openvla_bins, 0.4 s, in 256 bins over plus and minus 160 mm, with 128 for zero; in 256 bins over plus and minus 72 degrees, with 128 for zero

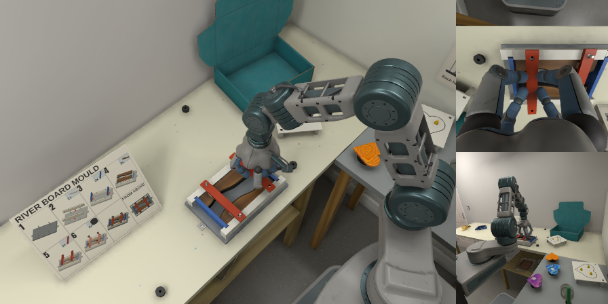R 77 59 1131, 0 56 83, -100 -1 1, 29, tips 0 -24 155, 24 0 156, 0 24 156, -24 0 156. Base. Camera 1049, -1 -56 -83

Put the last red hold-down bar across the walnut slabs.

128 130 131 129 127 128 22 128 128 128 128 128 128 128 128 128 128 128 128 128 128 128
